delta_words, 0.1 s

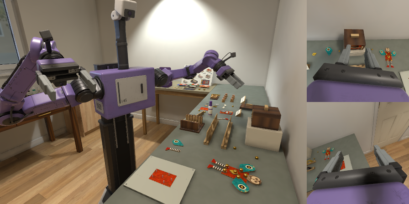R -214 89 429, 64 48 -59, -68 1 -73, 94. L 437 180 844, 58 63 -52, -67 1 -74, 44. Base. Camera 472, -1 29 96, 100 4 0

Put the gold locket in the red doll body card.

L right 32 down 27 away 27 tipaway 1 ccw 13 tipleft 1 B500500500
